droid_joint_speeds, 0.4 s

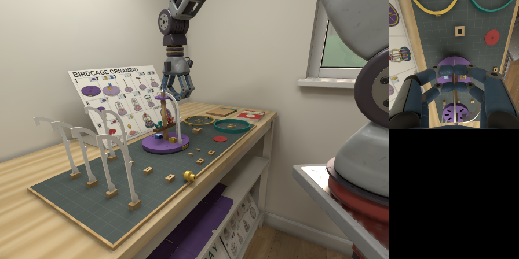R joints 51 32 94 0 54 167, 664 -455 956, -1 0 -100, -79 61 0, 0, tips 19 -8 130, 18 6 130, -18 8 131, -18 -8 131. Torso joints 378. Base. Camera 641 311 1105, -4 -94 -33, -100 5 -2

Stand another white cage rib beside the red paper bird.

[0.00, 0.01, 0.01, 0.00, -0.02, -0.01, 1.00, 0.000, 0.000, 0.000, 0.000, 0.000, 0.000, 0.000, 0.000, 0.000, 0.000, 0.000, 0.000, 0.000, 0.000, 0.000, 0.000]
